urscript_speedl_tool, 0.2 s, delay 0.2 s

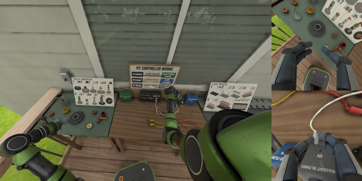R 409 754 522, 23 97 5, -96 22 15, 9, tips 0 -15 145, 12 11 146, -12 11 146. L -490 593 253, -25 82 52, 81 -12 57, 23, tips 0 20 145, 12 -20 147, -12 -20 147. Base. Head -17 46. Camera 824, 0 72 69, 100 0 0

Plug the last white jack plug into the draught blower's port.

speedl(in_tool([-0.011, -0.001, 0.011, 0.02, 0.03, -0.08]), a=5) # right
rq_move(255) # right
set_thumb([0.000, 0.000, 0.000]) # right
set_index([0.000, 0.000, 0.000]) # right
set_middle([0.000, 0.000, 0.000]) # right
speedl(in_tool([0.000, 0.000, 0.000, 0.00, 0.00, 0.00]), a=5) # left
rq_move(208) # left
set_thumb([0.000, 0.000, 0.000]) # left
set_index([0.000, 0.000, 0.000]) # left
set_middle([0.000, 0.000, 0.000]) # left
set_base([0.000, 0.000, 0.00])
set_head([0.00, 0.00])
